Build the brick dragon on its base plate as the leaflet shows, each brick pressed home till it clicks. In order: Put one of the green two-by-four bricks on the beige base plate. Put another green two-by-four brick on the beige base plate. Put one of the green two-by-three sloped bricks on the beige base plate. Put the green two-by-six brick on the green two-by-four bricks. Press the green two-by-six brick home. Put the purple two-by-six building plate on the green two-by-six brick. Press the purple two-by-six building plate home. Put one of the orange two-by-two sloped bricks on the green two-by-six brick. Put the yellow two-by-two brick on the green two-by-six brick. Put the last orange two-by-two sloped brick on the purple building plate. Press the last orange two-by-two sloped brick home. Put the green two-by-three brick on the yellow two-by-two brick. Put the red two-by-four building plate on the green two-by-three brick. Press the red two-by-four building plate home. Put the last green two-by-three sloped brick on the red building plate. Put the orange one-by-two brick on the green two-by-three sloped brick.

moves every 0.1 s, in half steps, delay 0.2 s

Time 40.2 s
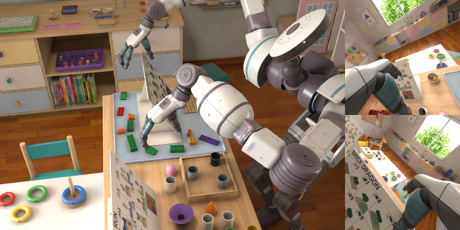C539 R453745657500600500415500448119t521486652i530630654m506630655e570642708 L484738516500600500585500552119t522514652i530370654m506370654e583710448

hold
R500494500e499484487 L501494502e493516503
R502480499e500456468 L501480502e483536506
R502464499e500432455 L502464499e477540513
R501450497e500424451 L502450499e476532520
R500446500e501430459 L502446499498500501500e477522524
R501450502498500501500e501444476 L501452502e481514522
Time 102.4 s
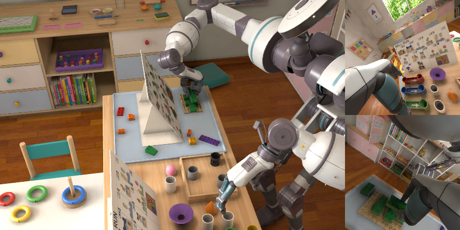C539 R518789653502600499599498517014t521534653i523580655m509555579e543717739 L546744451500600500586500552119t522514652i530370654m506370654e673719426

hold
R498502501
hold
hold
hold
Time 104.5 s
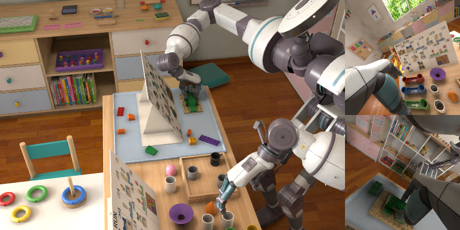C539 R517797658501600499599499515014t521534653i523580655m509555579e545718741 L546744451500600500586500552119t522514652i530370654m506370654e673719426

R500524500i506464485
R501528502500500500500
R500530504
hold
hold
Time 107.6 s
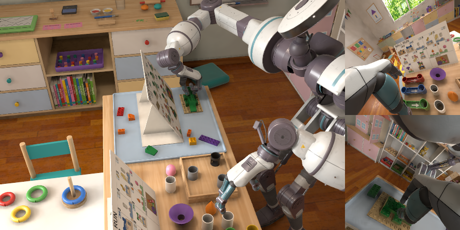C539 R517791658500600500599500515006t521539653i524576654m508555593e546719741 L546744451500600500586500552119t522514652i530370654m506370654e673719426

Rt500501500i500499500m500500499
Rt500505499i500496499
R500508500t501511497i502491497m500500497
R500514500t500498501i500502501m500500501
R498520501i499506502
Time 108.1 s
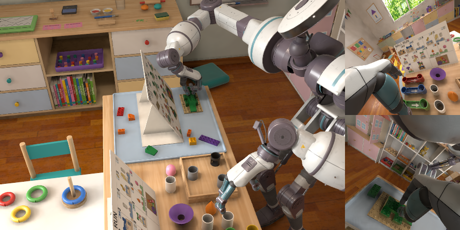C539 R517792658500600500599500515000t522545652i524571654m508554592e546719741 L546744451500600500586500552119t522514652i530370654m506370654e673719426

R497524499
R498532501i498508502
R498540501i498510503
R494540500i498513504
Ri497516505
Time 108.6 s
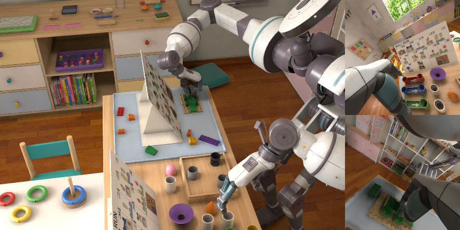C539 R517794658501600501599499515000t521542653i525565651m508554593e545719740 L547744451500600500586501552119t522514652i530370654m506370654e673719426

R492526501i497518506
R492514501i496520506
R496504500i496521506
R500498500i496521505
R503498501i497518503
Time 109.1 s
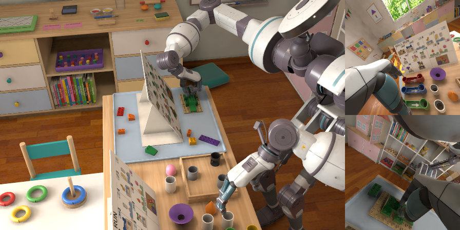C539 R516793658501600501599499515000t522542653i525569654m508554593e545719740 L546744451500600500585500552119t522514652i530370654m506370654e673719426

hold
Ri500503500
Ri500499500
R500502500t500499500i500497499
R501490497t500495500i500499499
R502476495500496500500t500494500i500500498e495492498
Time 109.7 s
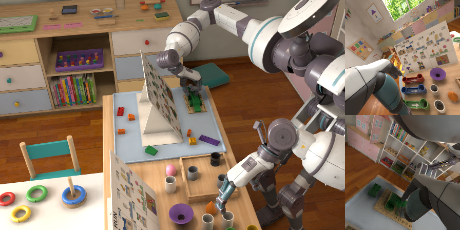C539 R516792658501600500599499515009t522542653i522587657m508554593e546719741 L546744451500600500586500552119t522514652i530370654m506370654e673719426

R503466486500492500500i501498498
R505468479500490500500i501496499
R502482484500492500500
R502494493i500498500
R502500499500500500500
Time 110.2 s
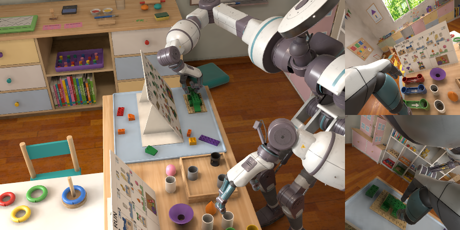C539 R517786654500600500598500520012t521536653i523582655m508554593e544717740 L546744451500600500585500552119t522514652i530370654m506370654e673719426

hold
hold
Rt500495501i499507501
Rt499480503i498523503
Rt500466502i498534501
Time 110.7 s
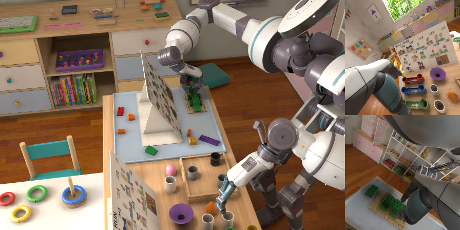C539 R517786654500600500598500521012t521536653i523581655m508554593e543717739 L546744451500600500586500552119t522514652i530370654m506370654e673719426

Rt501461498i500535497
Rt501469496i500527495
Rt500482496
hold
hold
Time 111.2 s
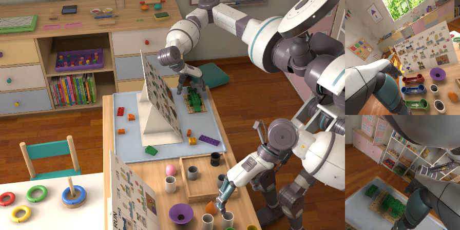C539 R517786654500600500598500521080t522491653i522626654m508554593e543717739 L546744451500600500586500552119t522514652i530370654m506370654e673719426

R502502489500496500500t500505501i500498501
R505506474500492500500t500509501i500495501
R509508462500486500500t500512501i500492501
R512510453500484500500t500512500i500491501
R514512443500480500500t500511500i500490500
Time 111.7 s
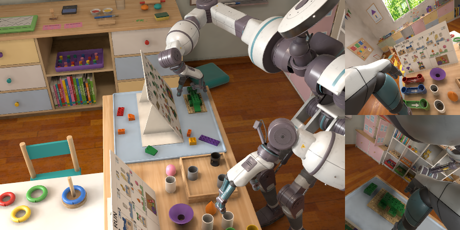C539 R518787651500600500597500525076t521494653i522625654m508554593e540716738 L546744451500600500585500552119t522514652i530370654m506370654e673719426

R516512436500478500500t500511500i500490500
R516514431500476500500t500509499i500490500
R518514429498474501500t501510494i500490499e417470425
R519516426497474499500t502511485i500489493e419476418
R521516426497474499500t502511482i501489487
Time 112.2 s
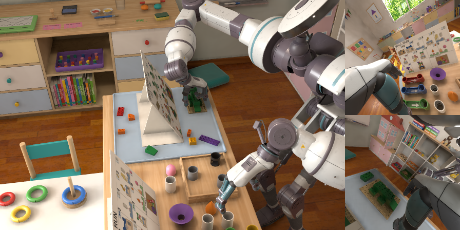C539 R522790635500600501590500543051t522511653i522609654m508554593e521707724 L546744451500600500585500552119t522514652i530370654m506370654e673719426

R519514426498474501500t501505490i503490484
R519514426498474501500t501504494i502497492
R518514424499474498500t500503497i501497493e436486394 Le498500501
R518516424499474498500t500504497i499500500e440496390
R519516426498476501500t500508497i500494499m500500498
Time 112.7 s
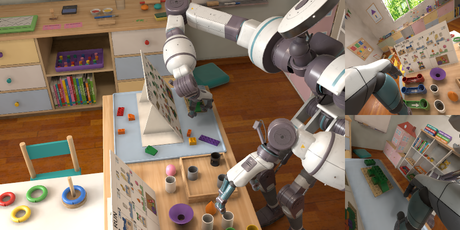C539 R527794616500600501577500564030t524524635i524594638m508554593e500700699 L546744451500600500585500552119t522514652i530370654m506370654e673719426

R519514428498476501500t500499500i500498499m500499500
R518514431498476501500t500500502i501496498m500500499
R517516433497476499500t501506499i502491495m500500496e472506399
R514518443499480498500t500499500i500501499m500500501e478508414
R512518454500484500500m500500502e485512427
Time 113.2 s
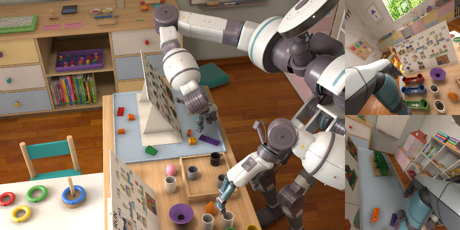C539 R532798596499600500561500580024t524527634i525589636m508554592e487698668 L546744451500600500585500552119t522514652i530370654m506370654e673719426

R509516467498488501500
R506512476498492501500
R505512490t500499500
R500508496500498500500
hold
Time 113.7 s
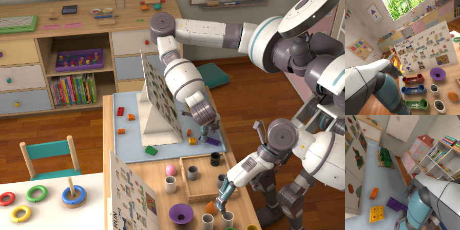C539 R535802587500600500551500586026t524526633i525590635m508554593e483700651 L546744451500600500586500552119t522514652i530370654m506370654e673719426

hold
hold
R504512505
R505526509498498501500
R505532507
R501528504
